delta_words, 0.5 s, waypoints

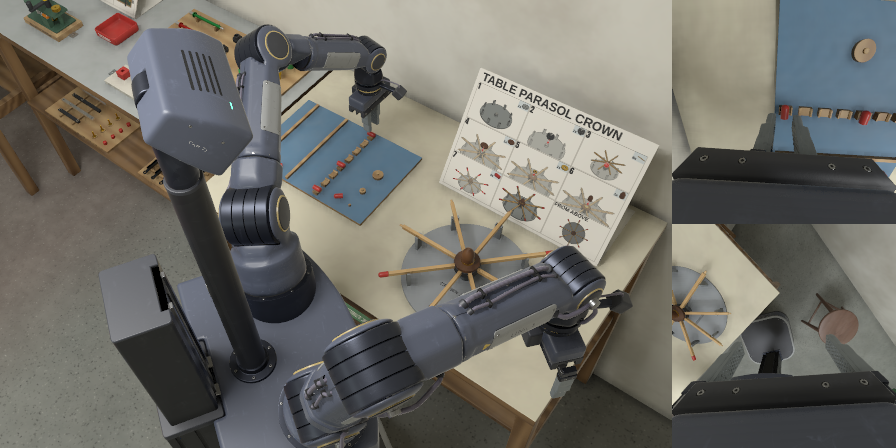R 243 1032 502, 0 100 0, 20 0 -98, 110. L -12 1303 1301, 0 100 0, -64 0 -77, 21. Base. Camera 1364, -6 80 60, 100 8 0

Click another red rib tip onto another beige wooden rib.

R right 0 L left 1 down 29 near 1 ccw 1
